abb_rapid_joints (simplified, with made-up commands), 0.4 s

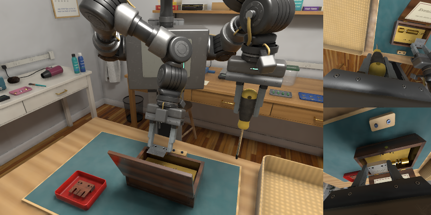R joints 121 -9 -118 104 -69 3 41, 518 -21 102, 40 -17 -90, 38 93 -1, 54. L joints 134 12 -131 80 -70 47 125, 579 190 260, 0 1 -100, -44 -90 -1, 33. Torso joints 682. Camera 1002 -7 488, -88 -2 -47, -1 100 -1
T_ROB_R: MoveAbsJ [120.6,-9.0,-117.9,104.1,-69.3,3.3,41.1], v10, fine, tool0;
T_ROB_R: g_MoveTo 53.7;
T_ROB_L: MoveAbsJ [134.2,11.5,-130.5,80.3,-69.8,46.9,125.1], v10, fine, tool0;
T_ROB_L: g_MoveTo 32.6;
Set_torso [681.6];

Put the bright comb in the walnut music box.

T_ROB_R: MoveAbsJ [117.8,-13.4,-119.6,93.8,-68.8,4.2,36.3], v150, fine, tool0;
T_ROB_R: g_MoveTo 45.6;
T_ROB_L: MoveAbsJ [134.2,11.5,-130.5,80.4,-69.8,46.9,125.2], v10, fine, tool0;
T_ROB_L: g_MoveTo 0.4;
